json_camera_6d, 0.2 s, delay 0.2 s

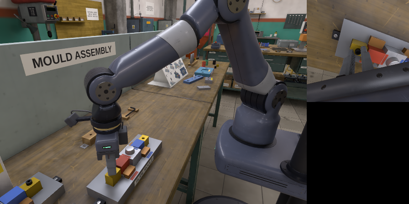R -108 170 470, 0 91 40, -19 -40 90, 16. Base. Camera 423, 1 -91 -41
{"arm": {"position": [-0.108, 0.170, 0.470], "rotation": [-0.982, 0.073, -0.176, -0.191, -0.397, 0.898], "gripper": 0.016}, "base": [0.000, 0.000, 0.000]}

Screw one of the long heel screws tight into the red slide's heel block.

{"arm": {"position": [-0.108, 0.173, 0.472], "rotation": [-0.873, 0.195, -0.447, -0.487, -0.356, 0.797], "gripper": 0.000}, "base": [0.000, 0.000, 0.000]}
